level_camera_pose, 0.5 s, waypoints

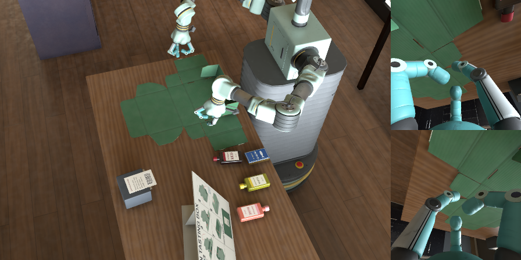R -73 1471 1587, -15 98 -13, 34 -8 -94, 10, tips 0 0 147, 16 10 108, -16 9 108. L 71 1470 1164, -20 98 1, 31 7 -95, 10, tips 0 0 146, 17 -10 108, -16 -10 108. Base. Camera 1586, 1 80 61, 100 -1 0
R482868647485598487534492406010t500500500i500500500m500500500 L518868541480598501531507405010t500500500i500500500m500500500 B500500500

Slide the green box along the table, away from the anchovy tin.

R473892645497600500533501405010 L510892537498600499533500406010m500500501
